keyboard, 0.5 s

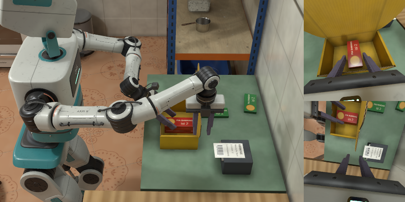R 169 1047 1037, 0 100 6, 100 0 -2, 38. L 73 1188 1241, 68 73 -2, -3 0 -100, 68. Base. Camera 2083, -1 66 76, 100 1 0

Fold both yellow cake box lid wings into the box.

R> x3 L> d5 r56 w45 i5 e13 j4
